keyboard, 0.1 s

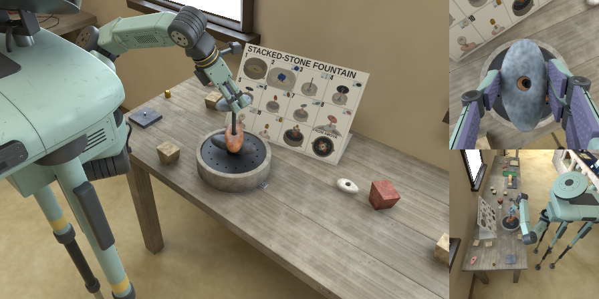R 22 523 805, 43 88 19, 41 0 -91, 53. Base. Camera 785, 0 66 75, 100 0 0

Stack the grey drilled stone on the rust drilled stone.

> f3 s2 x10
